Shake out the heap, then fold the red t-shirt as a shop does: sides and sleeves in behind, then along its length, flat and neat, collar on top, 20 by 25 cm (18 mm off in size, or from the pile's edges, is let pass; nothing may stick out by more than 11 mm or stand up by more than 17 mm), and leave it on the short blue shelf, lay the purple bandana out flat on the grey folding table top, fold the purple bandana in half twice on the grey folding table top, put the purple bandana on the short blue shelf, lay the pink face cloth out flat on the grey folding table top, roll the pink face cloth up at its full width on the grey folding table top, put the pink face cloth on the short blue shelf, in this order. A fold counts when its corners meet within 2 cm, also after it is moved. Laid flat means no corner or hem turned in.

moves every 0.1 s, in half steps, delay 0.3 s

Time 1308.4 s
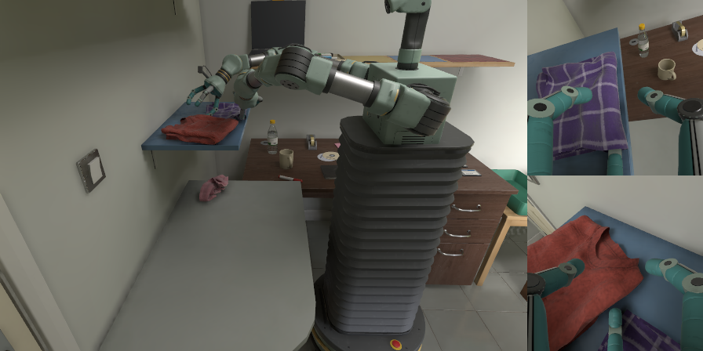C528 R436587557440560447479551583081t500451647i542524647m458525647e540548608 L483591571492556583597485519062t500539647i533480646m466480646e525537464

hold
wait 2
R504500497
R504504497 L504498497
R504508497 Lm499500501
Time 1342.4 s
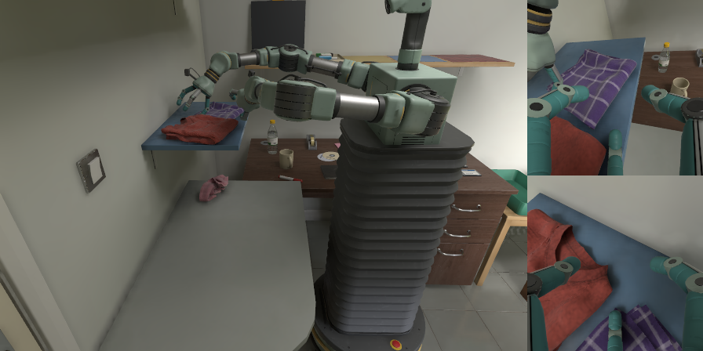C528 R425591562438572468492535594091t500446647i547527647m453527647e532547592 L482584553471543586586473543070t500543647i537478646m462479647e522550435

L490486506494460490500
L490488506494462490500e501476544
L489490503495462488500e502472547
L487494502497462489500e503476545
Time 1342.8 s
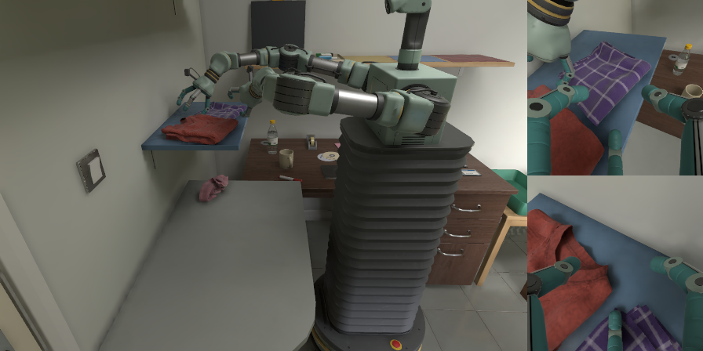C528 R425591562438572468492535593091t500446647i547527647m453527647e532547592 L480582554457548576573470561071t500543647i537478646m462478647e522547440

L484496500500460488500
L482498499500460488500
L482498499500462488500
Rm497502500 L480496498500462488500
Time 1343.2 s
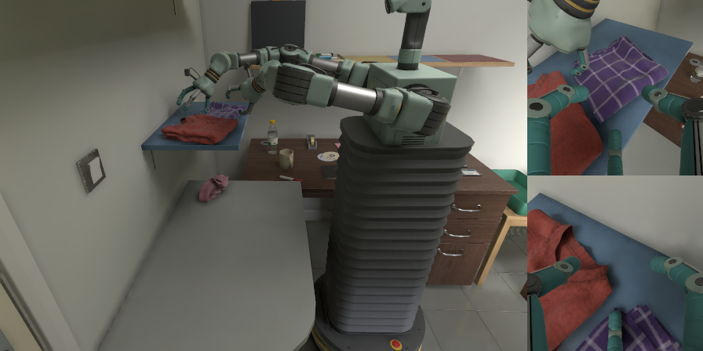C528 R425591562438572468492535593091t500446647i547527647m453527647e532547592 L477581555444553564556467576071t500543647i537478646m462478647e522543447

L479498497500462488500
L477500496500462488500
L478500495500462488500
L476500494500462487500
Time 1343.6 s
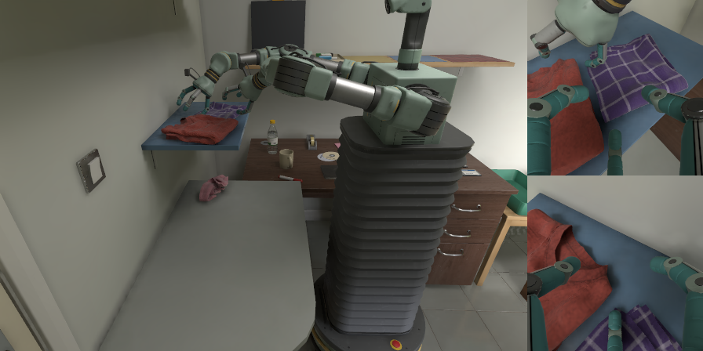C528 R425591562438572468492535593091t500446647i547527647m453527647e532547592 L474581555436558550535464586071t500544647i537478646m462478647e523540455

L479502493500464488500
L481502492501470489500
L488502493501480494500
hold
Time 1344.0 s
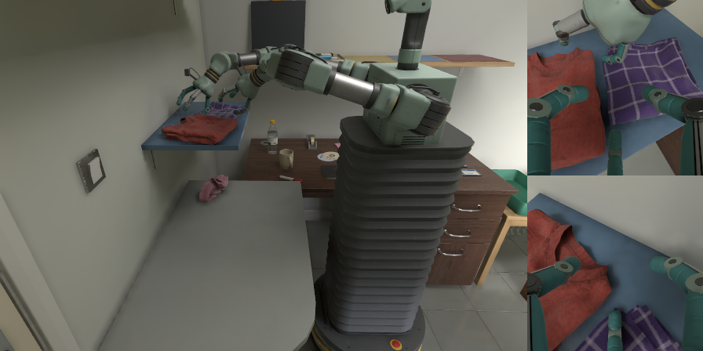C528 R425591562438572468492535593091t500446647i547527647m453527647e532547592 L469582554431563535512462592071t500544647i537478646m462478647e525537463

Rm497503500 L500498496500496500500
hold
hold
hold
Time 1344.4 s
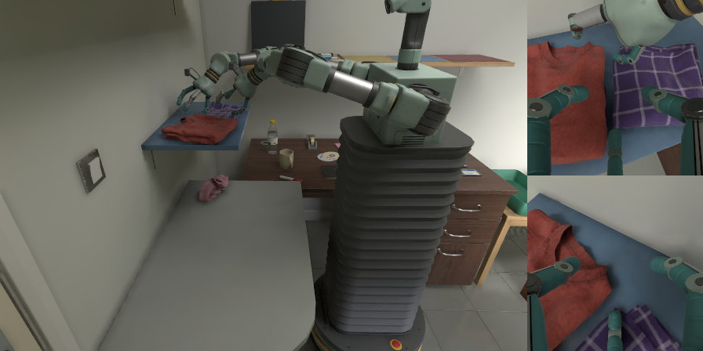C528 R425591562438572468492535593091t500446647i547527647m453526647e532547592 L467583553430565527500462592071t500544647i537478646m462478647e526537468

R505488498t500503500i497498500m501500500 L506494497499506502500t500496500i497502500m503502500
R505478498t500511500i490494500m510494500 L509492496498512504500t500497499m504502499
R505466498t500512500i490494500 L515488494498522508500t500492499i491505499m510506498
R508460498t500501500i498499500m501499500 L519488494497530510500t500498500i498501500m503502500
R519462506499502502500t500505499i493496499m506496499 L524488493498536512500t500493499i493504499m507504499
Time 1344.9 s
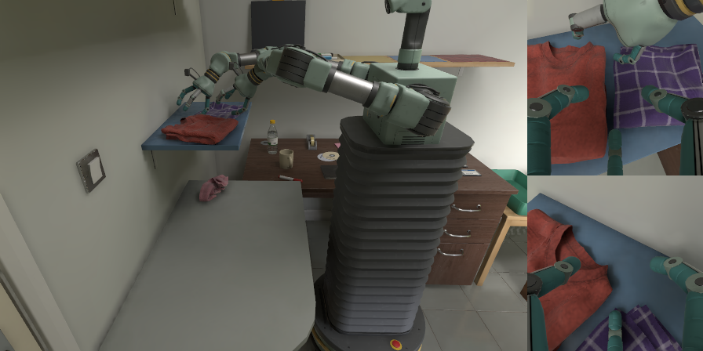C528 R425591562438572468492535593091t500447647i546527647m453527647e532547592 L467583553429565527500462593070t500543647i537479646m463479647e526537468

R530466516t500502500i497499500m503498500 L525490496499536511500t500502501i502499501m497498501
R542476527499504502500t500505499i494497499m506496499 L526492498499534511500
R548480533498502504500t500501500i500500501m501500500 L525494500499532511500
R553486536498504504500i501500500 L525496500499532511500t500501500i502499500
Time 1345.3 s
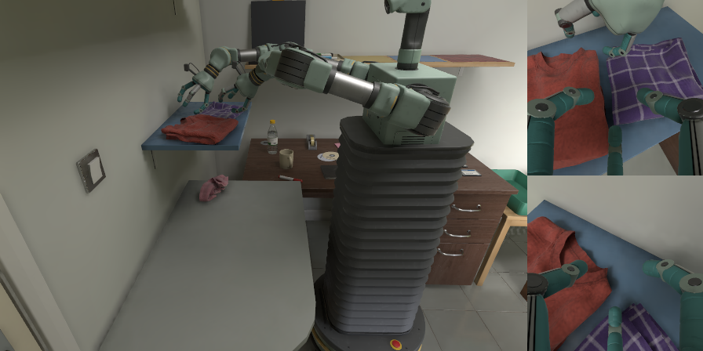C528 R425585563438572468492535593074t500455647i538522647m460523647e533544592 L469581553431562537516464592056t500537646i531482646m470482646e525536462

R554486534 L523496499499532511500
R554490530499502502500 L524498497500532509500
R555494525499502502500 L523498495499534511500
R558498523499504502500 L523498492500534512500
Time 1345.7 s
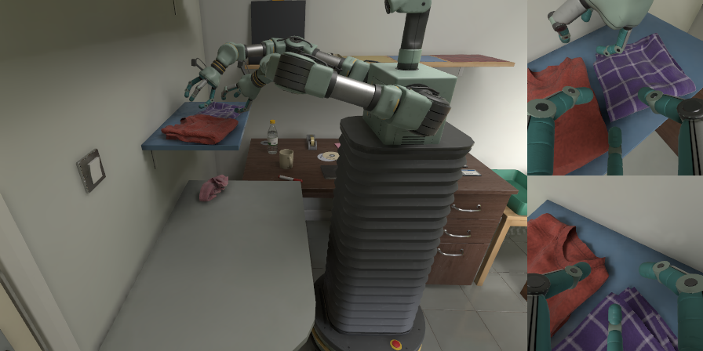C528 R431582567436570468493535593065t500459646i535520647m465520646e539539603 L472580553435559548534466588061t500539647i533481647m467481647e523538455

R559502521499504502500 L524500493502536513500
R560502519499504502500 L525502491502536513500
R560506519499504502500 L525502491502536513500
R562508516498504504500 L525504488502536513500
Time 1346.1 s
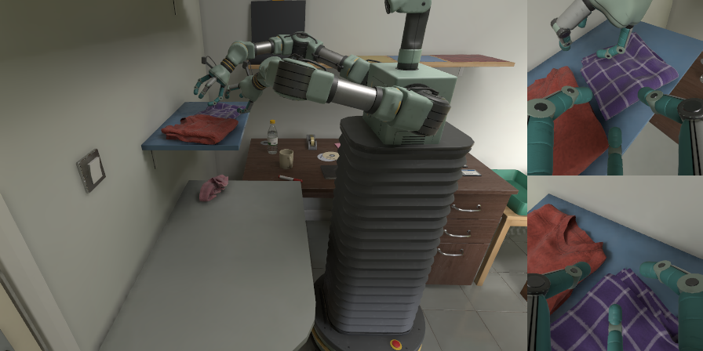C528 R440581573435569469494536593066t500459646i536520646m464521646e547536612 L477580553443555561554470578061t500539647i534481647m467481647e523541448

R561512513498504504500e538504539 L522504489502534513500
R553512508499504502500e531512535 L519504490503530511500e503508474
R541510504e521518525 L515504492502522508500e501500482
R525504500500502500500 L510500494503514504500e501498494
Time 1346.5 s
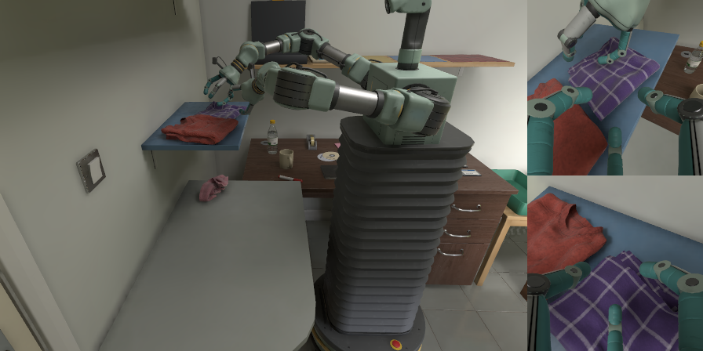C528 R450583577433568470496537593066t500459646i536520646m464521646e556534621 L481581553453550572571474565062t500539647i534481647m467481647e522545441

Le500500500
L505498496500502500500
hold
hold
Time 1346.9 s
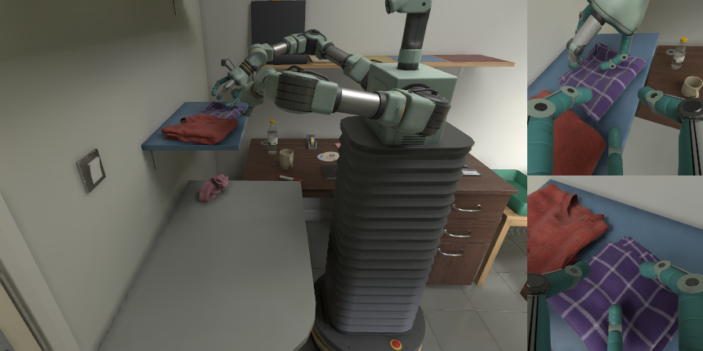C528 R457585579431567471498537593066t500459646i536520646m464521646e561535626 L483582552461547579581477553062t500539647i534481647m467481647e523546437

R504496497
hold
R504498497
R504504497
R505512498
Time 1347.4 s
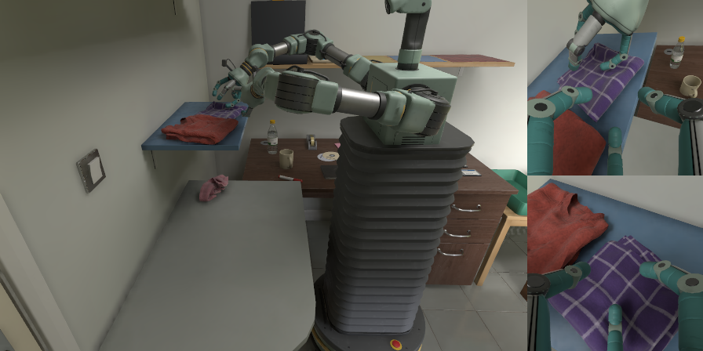C528 R457585579431567471498537593066t500459646i536520646m464521646e561535626 L483582551462547580582477553062t500539647i534481647m467481647e523545436

R508518498
R508518498
R508520498
R506522497
R504516497
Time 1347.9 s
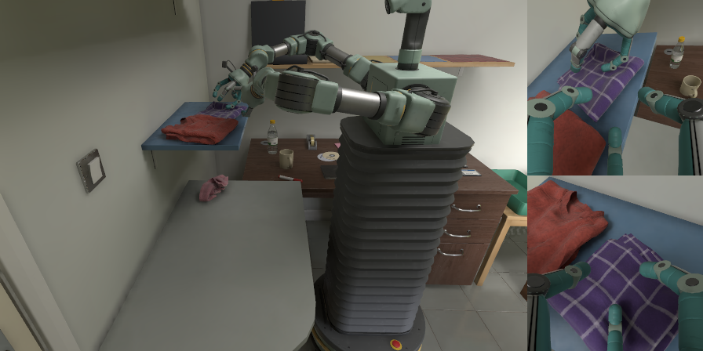C528 R458586579431567471498537593066t500459646i536520646m464521646e561536627 L483582551462547580582477553062t500539647i534481647m467481647e523545436

hold
R504500497
hold
hold
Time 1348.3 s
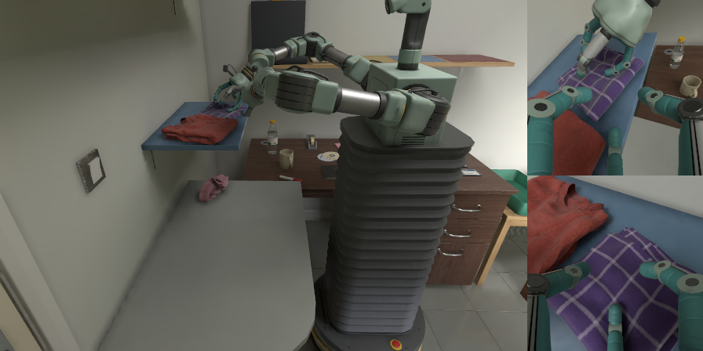C528 R458591579431567471498537593066t500459646i536520646m464521646e561538627 L483582552462547580582477553062t500539647i534481647m467481647e523545436

hold
R503498495
R503500495
R501504494
R503504495
R502504496
R504502497
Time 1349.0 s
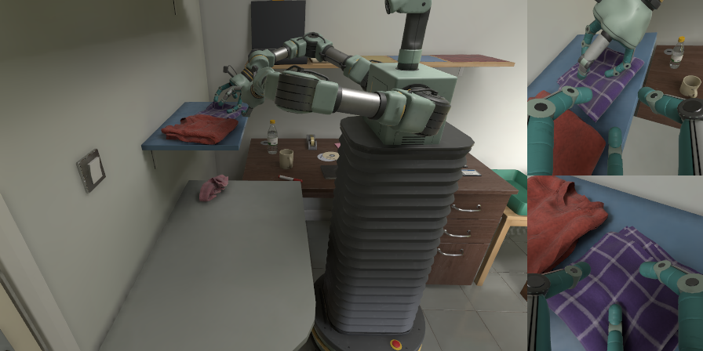C528 R458591579431567471498537593066t500459646i536520646m464521646e561538627 L483582552462547580582477553062t500539647i534481647m467481647e523545436

R505502498
R504502500
R506502501502498501500
R506502506502494501500m499500501
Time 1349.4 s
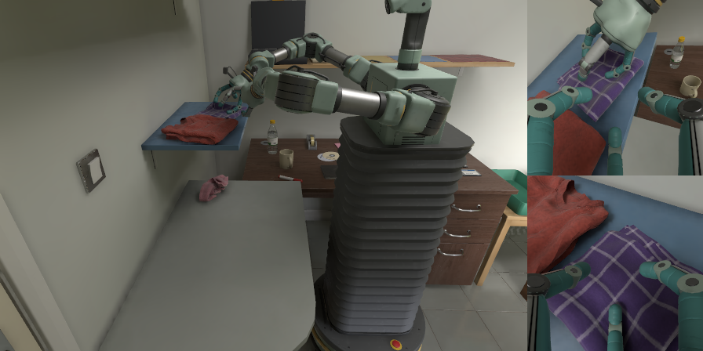C528 R458592579431567471498537593066t500459646i536520646m464521646e561538627 L483582551462547580582477553062t500539647i534481647m467481647e523545436

R508500507500492500500m498501501
R509500509500492500500
R510500510500490500500m497503501
R509500512500490500500m496503500
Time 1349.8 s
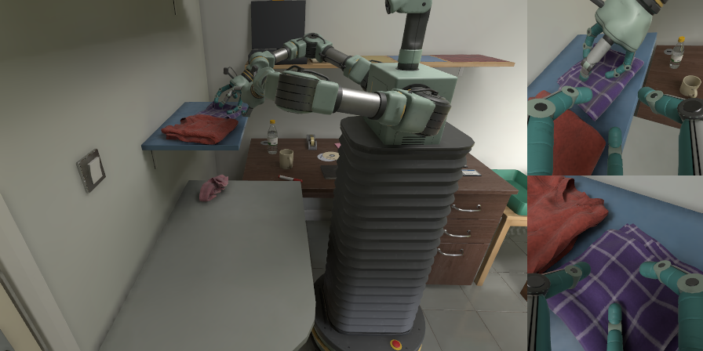C528 R459593579432567471497537593065t500459646i536520646m466519646e561539628 L483582551462547580582477553062t500539647i534481647m467481647e523545436

R509500512500490500500m495504500
R509500512500490500500
R509500512500490500500m495505501
R511502513500490500500m495505501
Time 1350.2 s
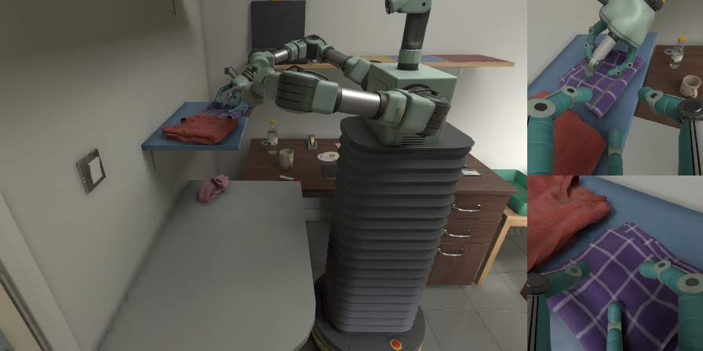C528 R460593581433567467492537593064t500459646i536520646m467518646e563541630 L483582551462547580582477553062t500539647i534481647m467481647e523545436

R511502513500490500500m494505501
R511502513500490500500m494505501
R509502512500490500500m493506501
R509502512500490500500
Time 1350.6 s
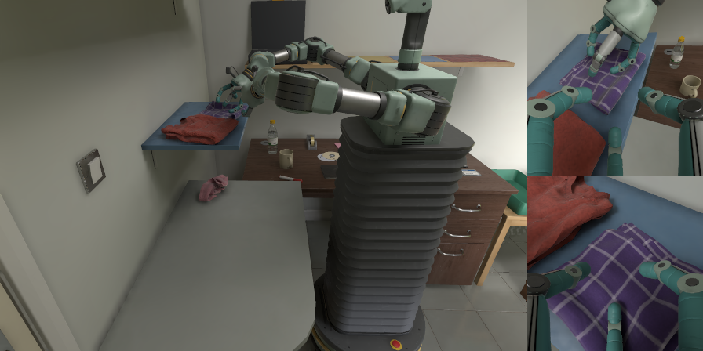C528 R461593583436567463486537592065t500459646i536520646m466519646e564543631 L483582551462547580582477553062t500539647i534481647m467481647e523545436

R510502510500492500500
R509502509500492500500m492507501
R508502507
R507500504500496500500
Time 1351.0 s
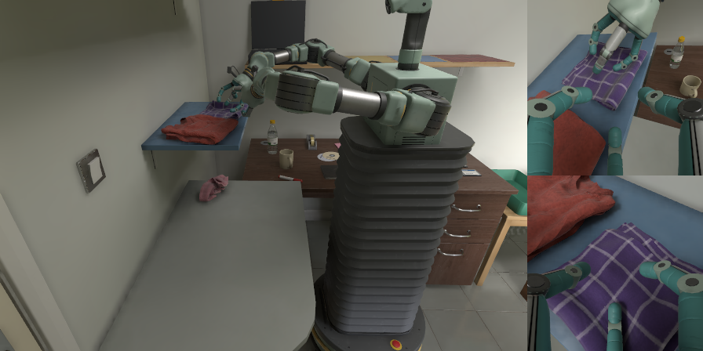C528 R462593585438567460482537591065t500459646i536520646m466519646e565545633 L483582551462547580582477553062t500539647i534481647m467481647e523545436

R505500503m491507501
hold
Rm491506501
R503502499
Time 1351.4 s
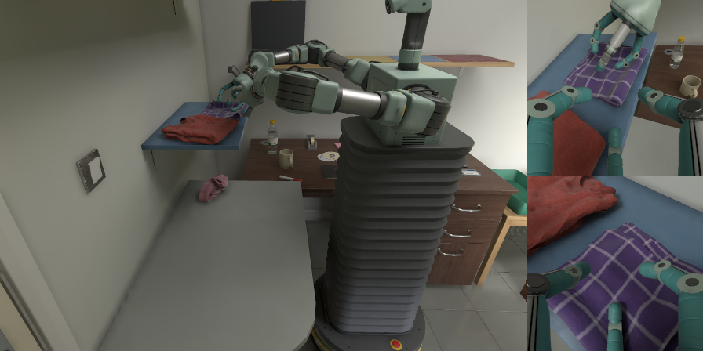C528 R463593586439567457478537590065t500459646i536520646m466520646e566547634 L483582551462547580582477553062t500539647i534481647m467481647e523545436

Rm491506500
hold
Rm490506500
Rm490506501
L503498499
L497500505499500497500
L492504511498498495500
L484510521498496492500
L478516527497494489500
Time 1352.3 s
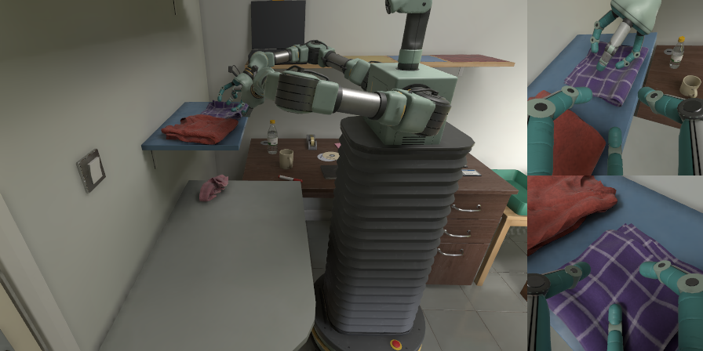C528 R463592587439567457477537590066t500459646i536520646m465521646e566547634 L483582551462547580582477553062t500539647i534481647m467481647e523545436

L476520532497494489500
L475522534497496489500
L476524535498498492500
L480526532
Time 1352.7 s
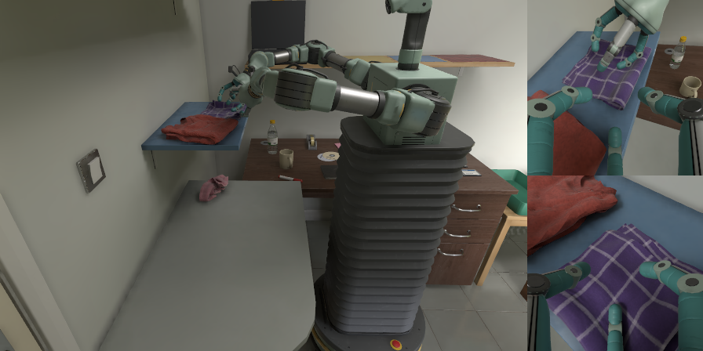C528 R463592587439567457477537590066t500459646i536520646m465521646e566547634 L481583555463550578580474554062t500539647i534481647m467481647e522545441

L484524525
L489520519
L494510511
Rm490507502
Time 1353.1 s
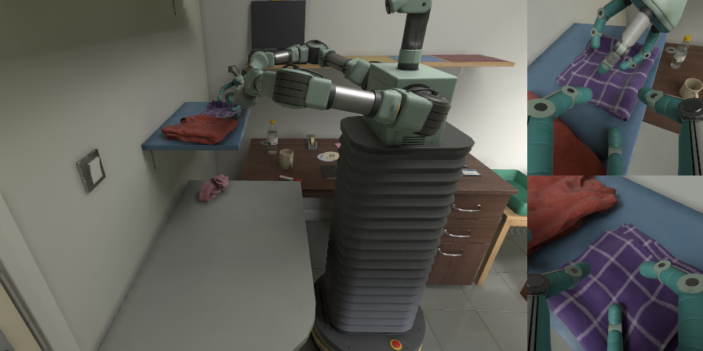C528 R463592587439567457477537590066t500459646i536520646m464521646e566547634 L477587560464553577578471556062t500539647i534481647m467481647e521547449

hold
hold
hold
Rm490506501 L504500500
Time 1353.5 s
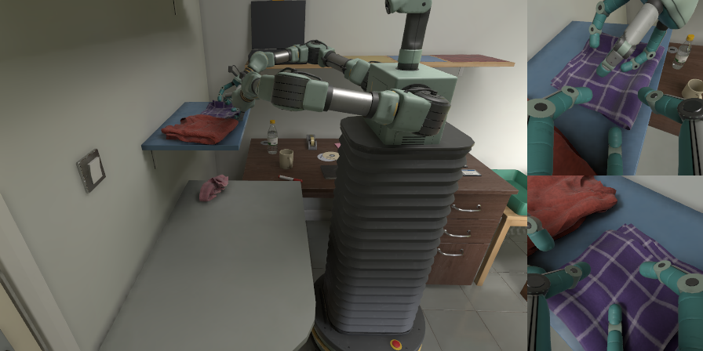C528 R463592587439567457477537590066t500459646i536520646m464520646e566547634 L474591564464553577577471556062t500539647i534481647m467481647e521549453

L504500505500498500500
L504502509
L502502513
L501502514
Rm490506500 L501500514
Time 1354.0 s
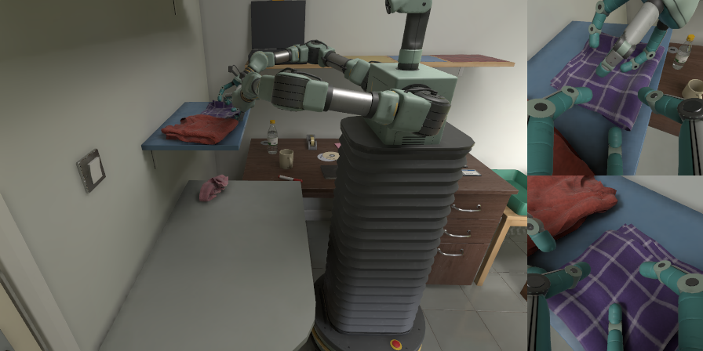C528 R463592587439567457477537590066t500459646i536520646m464521647e566547634 L474591564464553577577471557062t500539647i534481647m467481647e521549453

L500498513
L499498515
L495498513
L493498512
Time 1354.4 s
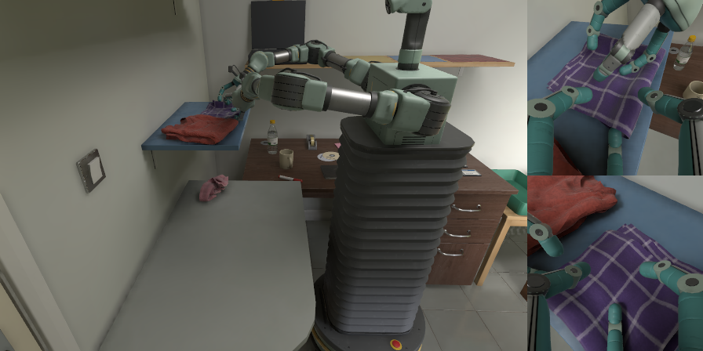C528 R463592587439567457477537590066t500459646i536520646m464520647e566547634 L474591567464553576577471557062t500539647i534481647m467481647e521550456

L491498509
L489498508
L487498507m499500500
L488498505
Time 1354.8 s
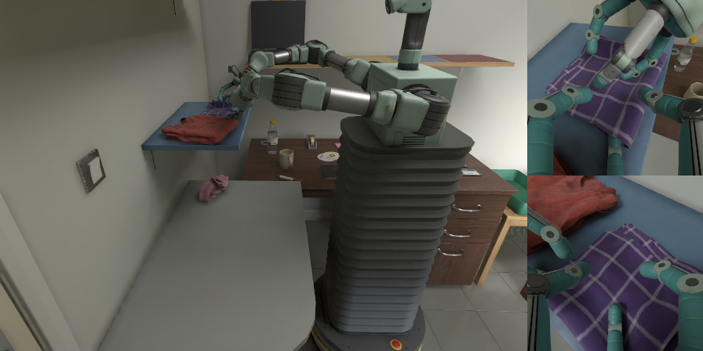C528 R463592587439567457477537590066t500459646i536520646m464521647e566547634 L472591569464553576577471557061t500539647i534481647m467481647e521550459

L489498503
L493498501m499499500
L496498500
hold
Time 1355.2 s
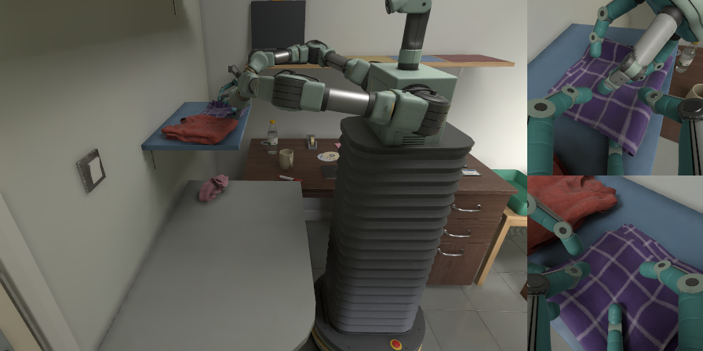C528 R463592587439567457477537590066t500459646i536520646m464521647e566547634 L470591571464553576577471557061t500539647i534481647m466481647e521552461

hold
hold
L504500497
L504504497
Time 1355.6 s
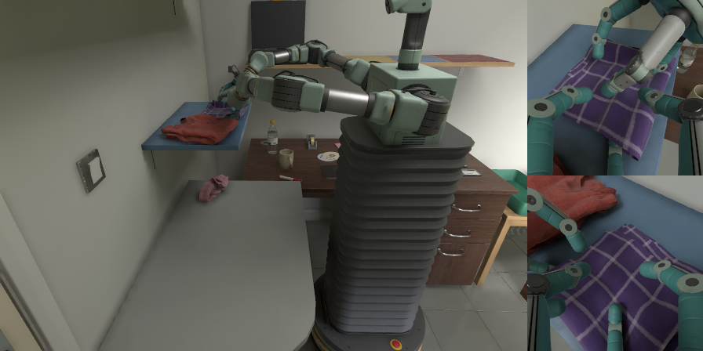C528 R463592587439567457477537590066t500459646i536520646m464521647e566547634 L469591571464553576577471557062t500539647i534481647m466481647e521553462

Lm499498500
Rm489507500
hold
R503504499500500500500 Lm497498500
Rm490506501
Lm496498501
Lm495497501
hold
Rm490505501
Lm495497501
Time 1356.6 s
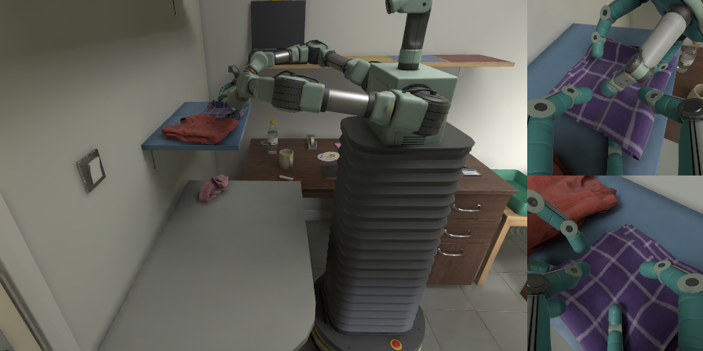C528 R463592587439567457477537590067t500459646i536520646m464521646e566547634 L469592571463553576577471557061t500539647i534481647m468481646e521553463

R501496503
R494478506 Lm494497501
R492470507
R494474503m494504501
R498484499m503499500
Rm508496499
Rm508496499
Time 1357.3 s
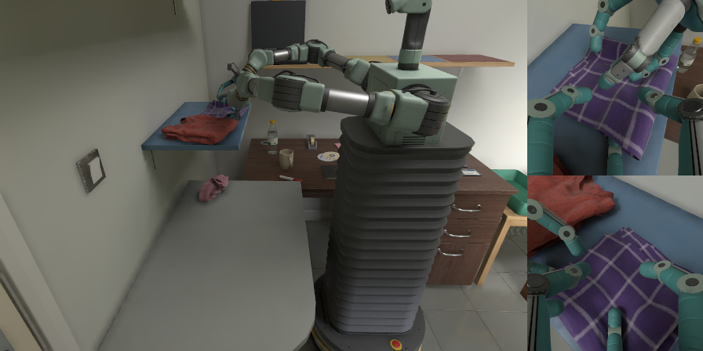C528 R462590588440567457477537590072t500459646i536520646m457524647e566546634 L469592571463553576577471557061t500539647i534481647m467481647e521553463

hold
Lm494497500
hold
Rm501499500
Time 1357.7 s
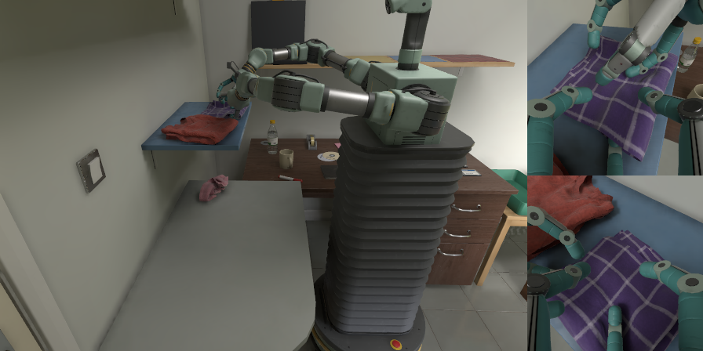C528 R462589588439567457477537590067t500459646i536520646m463522647e566546633 L469592571463554576577471557061t500539647i534481647m467481647e521552463

R501498498
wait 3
R495492497499500497500t500495500i504502500m497502500
R487486500498502495500t500487500i511507500m489506500 Lm494496500
R475478500496504491500m490506500
R468474501494506490500i507504500
R461476497492506489500
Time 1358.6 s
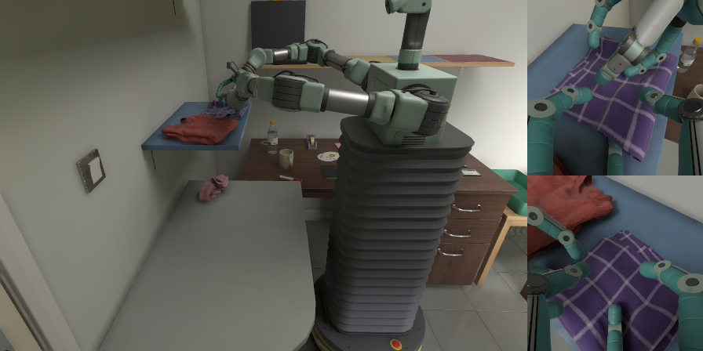C528 R462589588439567457477537590067t500459646i536520646m464521647e565546633 L469592571463553576577471557062t500539647i534481647m466481647e521552462

R455480494494506490500
R454484489495504493500
R453488486497504494500 Lm494497501
R455492482496504495500
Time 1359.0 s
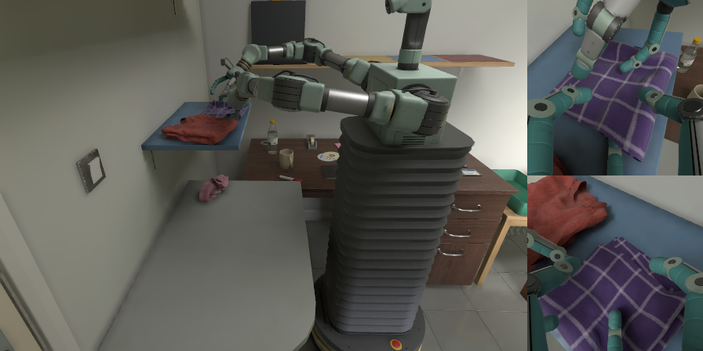C528 R456585589442569456482541589090t500446646i546527646m454526647e560544629 L469592571463553576577471557062t500539647i534481647m466481646e521552463

R455492478496504495500
R456494476497504494500
R458492473497504494500 Lm494496501
R463494468497504494500
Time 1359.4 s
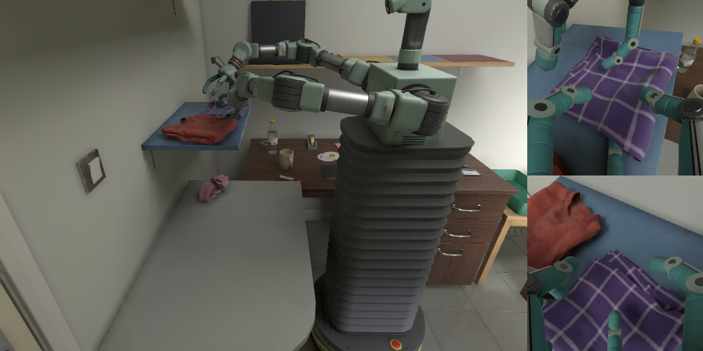C528 R448583587444570456486545588091t500446646i546527646m454527647e552544621 L469592571463553576577471557062t500539647i534481647m466481646e521552463

R468494462496504495500
R476496457497504496500
R486498451497504496500
R494500449
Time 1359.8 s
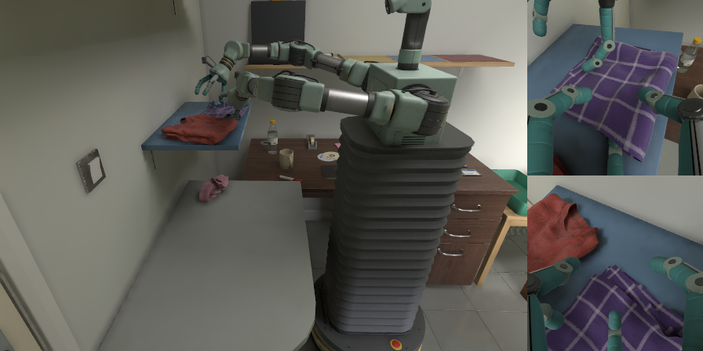C528 R441583584446571455489547588091t500446646i546527646m454527647e543545611 L469592571463553576577471557062t500539647i534481647m466481647e521552463

R499502447
R500502445
R501502448 Lm495496500
R502502455
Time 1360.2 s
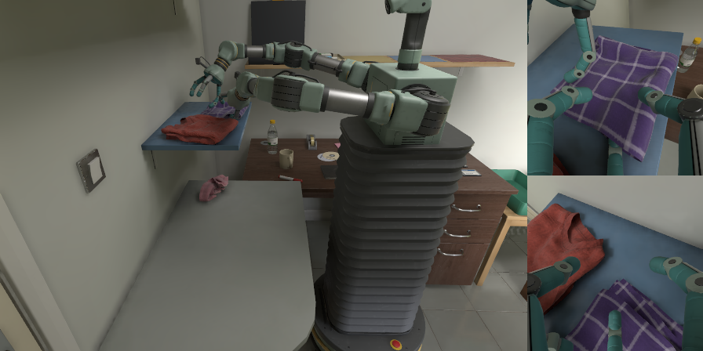C528 R436583576447572455493549587091t500446646i546527646m454527647e539545605 L469592571463553576577471557062t500539647i534481647m466481647e521552463

R503502465
R504500477
hold
hold
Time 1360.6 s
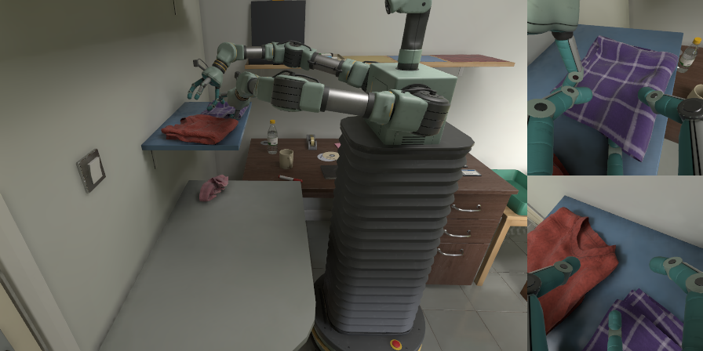C528 R436584569447572455493549587091t500446646i546527646m454527647e538545603 L469592571463553576577471557062t500539647i534481647m466481647e521552463

hold
hold
hold
R505498498
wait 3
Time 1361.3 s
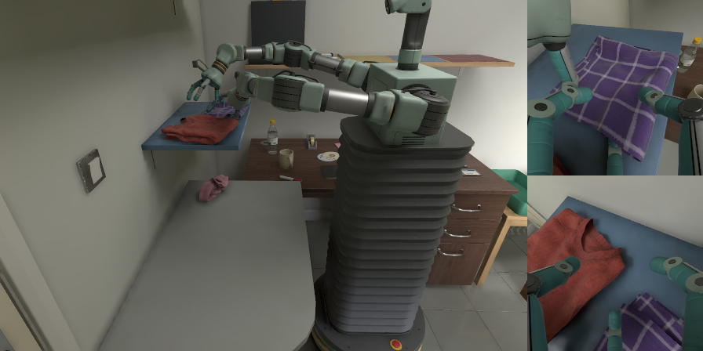C528 R436584565447572455493549587091t500446646i546527646m454527647e537544602 L469592571463553576577471557062t500539647i534481647m466480647e521552463

R503500499500502500500 Lm494496501
R500502500500506500500
R497504501500512500500
R493504501500516500500
R493504501500518500500
